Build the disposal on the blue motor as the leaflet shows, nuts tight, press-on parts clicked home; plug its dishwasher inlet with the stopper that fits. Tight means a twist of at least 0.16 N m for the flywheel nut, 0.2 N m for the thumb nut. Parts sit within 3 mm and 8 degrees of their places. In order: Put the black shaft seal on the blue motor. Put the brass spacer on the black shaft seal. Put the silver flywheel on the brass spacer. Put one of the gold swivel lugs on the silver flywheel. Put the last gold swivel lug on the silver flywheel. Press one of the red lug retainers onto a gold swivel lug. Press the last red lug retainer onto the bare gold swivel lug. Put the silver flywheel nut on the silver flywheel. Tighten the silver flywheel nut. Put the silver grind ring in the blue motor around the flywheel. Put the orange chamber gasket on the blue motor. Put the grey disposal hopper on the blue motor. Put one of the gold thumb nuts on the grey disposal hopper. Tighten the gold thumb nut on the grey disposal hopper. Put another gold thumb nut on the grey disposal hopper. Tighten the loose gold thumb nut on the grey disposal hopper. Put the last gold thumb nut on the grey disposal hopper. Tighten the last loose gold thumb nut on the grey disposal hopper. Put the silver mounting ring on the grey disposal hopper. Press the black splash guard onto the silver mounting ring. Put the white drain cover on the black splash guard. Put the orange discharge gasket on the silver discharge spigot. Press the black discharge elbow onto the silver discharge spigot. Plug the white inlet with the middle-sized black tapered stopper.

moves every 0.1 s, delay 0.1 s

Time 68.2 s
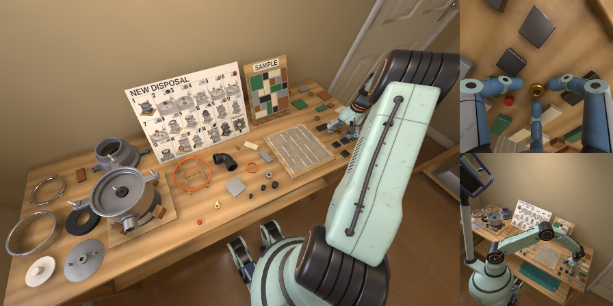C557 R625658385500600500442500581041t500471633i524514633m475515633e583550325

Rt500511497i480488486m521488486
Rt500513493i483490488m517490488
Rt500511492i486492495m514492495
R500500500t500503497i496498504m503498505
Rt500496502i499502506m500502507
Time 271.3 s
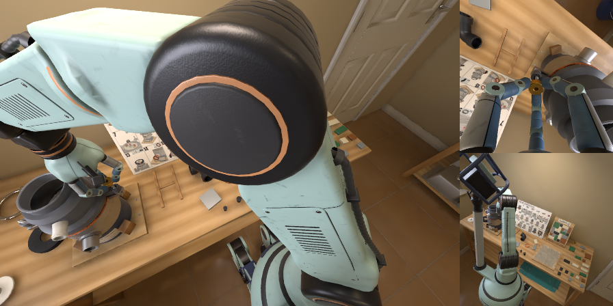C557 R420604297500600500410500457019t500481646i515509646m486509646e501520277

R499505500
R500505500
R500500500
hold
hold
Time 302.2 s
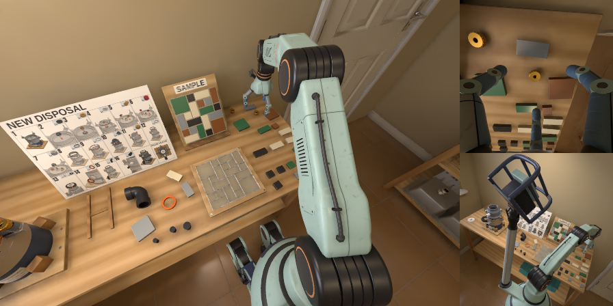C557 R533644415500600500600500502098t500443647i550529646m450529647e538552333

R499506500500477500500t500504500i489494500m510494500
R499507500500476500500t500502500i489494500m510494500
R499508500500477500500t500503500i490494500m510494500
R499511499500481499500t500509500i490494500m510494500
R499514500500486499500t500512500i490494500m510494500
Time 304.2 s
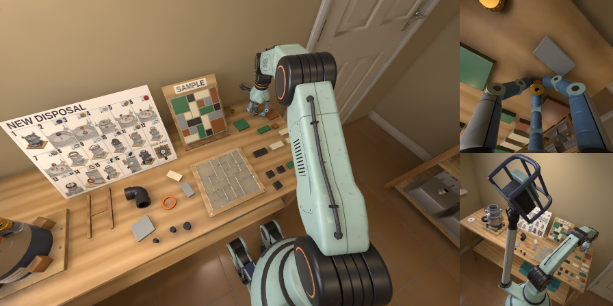C557 R532654414500600500585500552022t500482647i517510647m483510647e538557335

Rt500505498i494497497m506497497
Rt500509495i489494494m511494494
Rt500512494i485491492m514492492
hold
hold
Ri487492493
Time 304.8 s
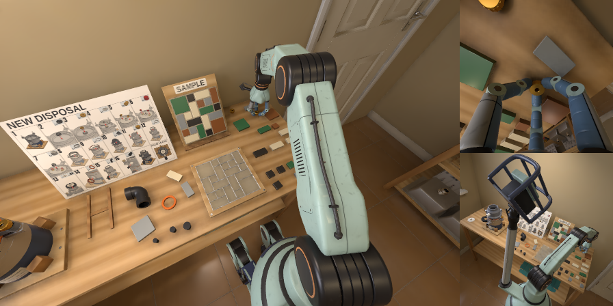C557 R532654414500600500585500552019t500483646i516509646m485509646e538557335

Rm513491493
hold
hold
R500494499
R499487496
R497477487500498500500
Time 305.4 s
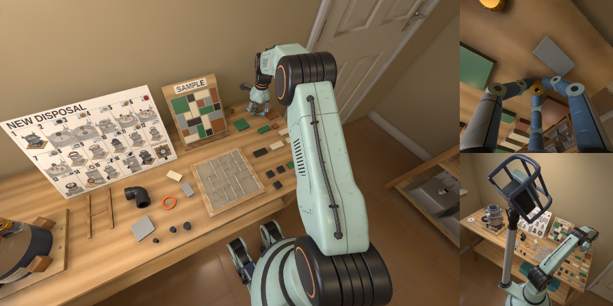C557 R532653414500600500585500552019t500483646i516509646m485509646e538556335

R494467477500496500500
R492460468500494500500
R491456464500494500500
R492456463500494500500
R492455463499494500500
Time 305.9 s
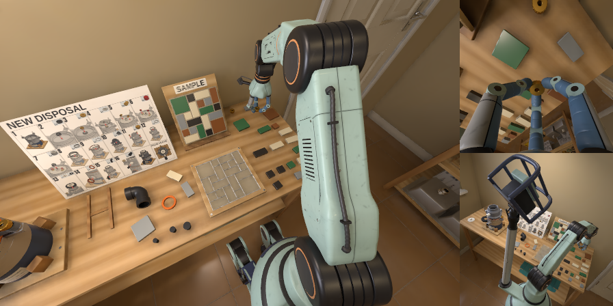C557 R529636401500600501581500559019t500483646i515509646m484509646e536537322

R492454463499494500500
R491456463499494500500
R490468458499493500500
R489483454499493500500
R486499451499494500500i488491493
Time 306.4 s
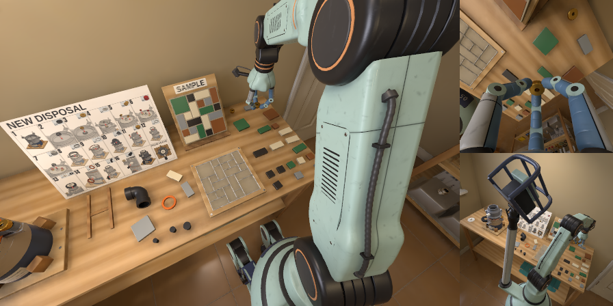C557 R524614380500600502573499568019t500483646i515510646m484509646e536518300

R484511448498494500500
R478517450498494500500
R472520455499494500500
R463522468500494500500
R454524481499494500500
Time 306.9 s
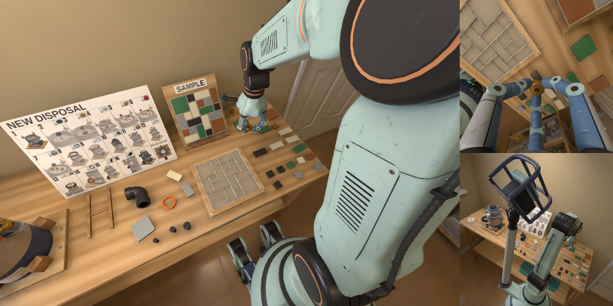C557 R514619354500600501565499576019t500483646i516509646m484509646e535510284

R448523492499494500500
R449519499500494501500
R467511501
R488504501
hold
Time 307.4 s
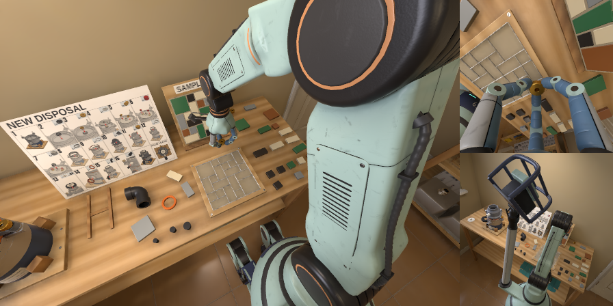C557 R491630349501600501557499582019t500483646i516509646m484509646e527514290

hold
hold
hold
B500502500
B500505500
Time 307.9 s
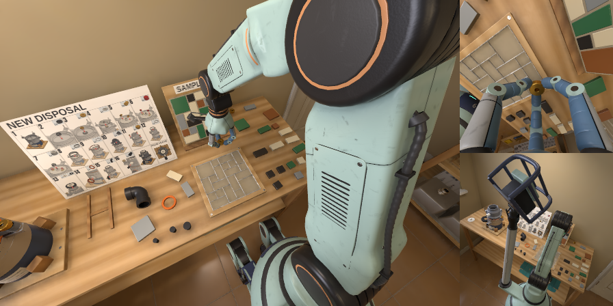C557 R490630349500600501557500582019t500483646i516509646m484509646e527515290

B500508500
B500510500
B500513500
B500516500
B500520500
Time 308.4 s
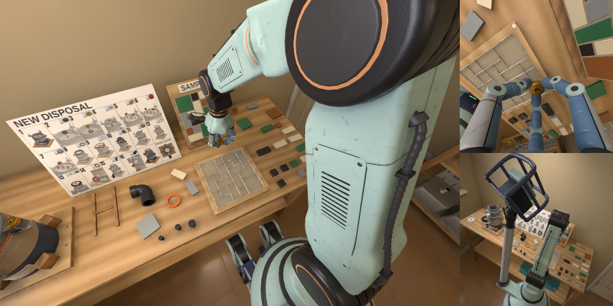C557 R490630349500600501557500582019t500483646i516509646m484509646e527515291

B500522500
B501524500
B501526500
B500529500
B500531500
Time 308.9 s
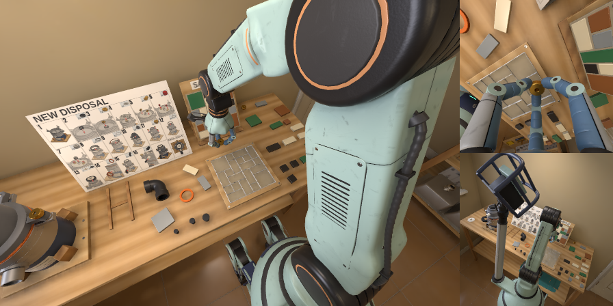C557 R490630349500600501557500582019t500483646i516509646m484509646e528515291

B500533500
B500535501
B500536501
B501537500
B501537500
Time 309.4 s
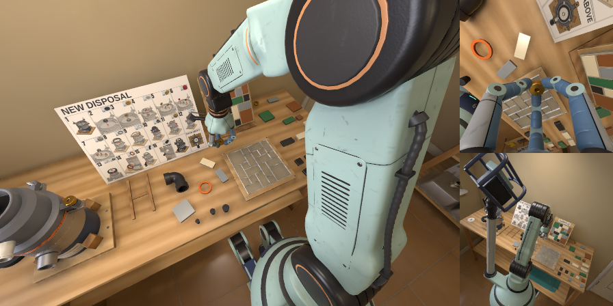C557 R490630349500600501557500582019t500483646i516509646m484509646e529515291

B500539500
B500540500
B500540500
B501539500
B501540500
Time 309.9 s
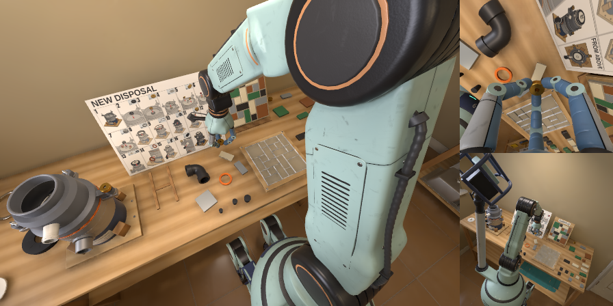C557 R490630349500600501557500582019t500483646i516509646m484509646e529515291

B500539500
B500539500
B500537500
B500536501
B501535501
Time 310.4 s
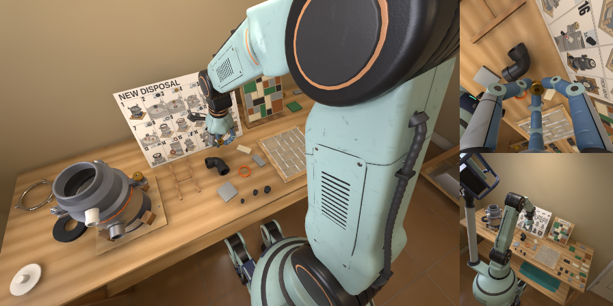C557 R490630349500600501557500582019t500483646i516509646m484509646e529515291

B501533500
B500532500
B500530500
B500527500
B500525500
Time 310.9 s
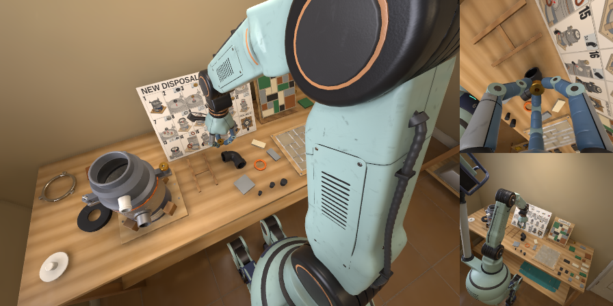C557 R490630349500600501557499582019t500483646i516509646m484509646e528515291

B500522500
B501520500
Ri488490493 B501518500
B500515500
B500512500
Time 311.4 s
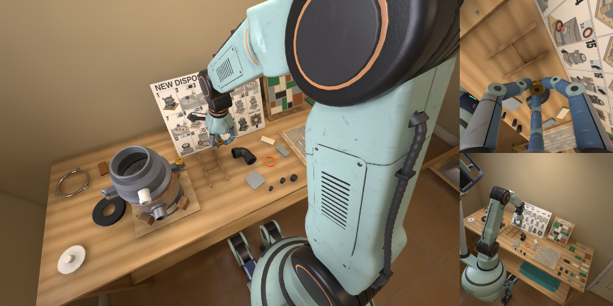C557 R490630349500600501557500582019t500483646i516509646m485509646e528515291

B500509500
B500506500
hold
Ri486493493
hold
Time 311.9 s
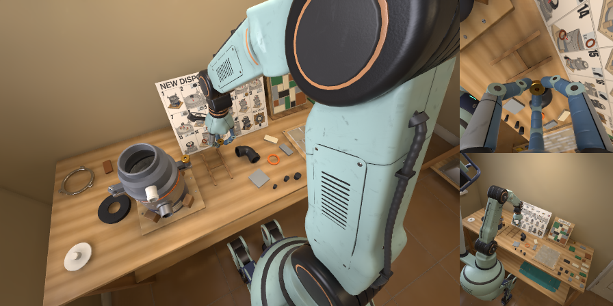C557 R490630349500600501557500582019t500483646i517507646m485509646e527515290

hold
hold
R477489503m512490493
R454478506
R444473504
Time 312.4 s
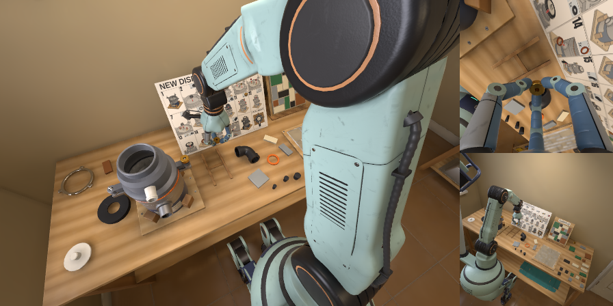C557 R484626350500600501557499582019t500483646i516508646m485509646e525515291

R444473501
R446472497
R448473493499500500500
R447473486
R448475479
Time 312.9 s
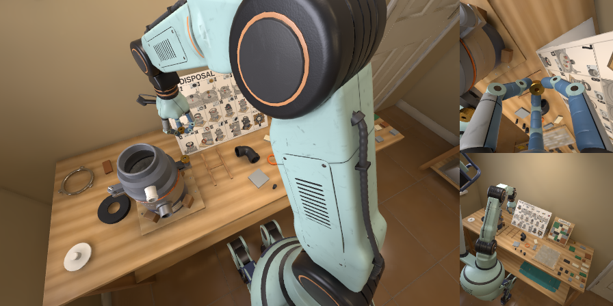C557 R454611349501600500557499582019t500483646i516509646m484508646e515520293

R454477471
R459479466
R468488467
R478497473499500501500
R489500484
